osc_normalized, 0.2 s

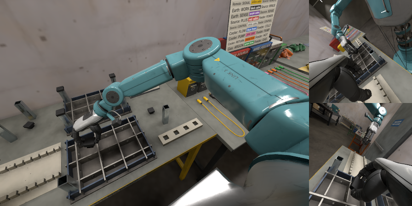R 451 40 170, -11 19 -98, 32 94 15, 30, tips 16 24 124, 22 69 126, 4 70 125. L 459 318 226, 0 0 -100, 0 100 0, 46, tips 15 -16 124, 21 -77 125, 4 -77 126. Base. Head -31 44. Camera 109 -42 614, 62 -37 -70, -51 -86 0

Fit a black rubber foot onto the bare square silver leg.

[-0.164, 0.237, 0.056, 0.033, 0.013, 0.139, 0.68, 0.000, 0.000, 0.000, 0.000, 0.000, 0.000, 0.000, 0.000, 0.000, 0.000, 0.000, 0.000, 0.000, 0.000, 0.000, 0.04, 0.000, 0.000, 0.000, 0.000, 0.000, 0.000, 0.000, 0.000, 0.000, 0.000, 0.000, 0.000, 0.000, 0.000]
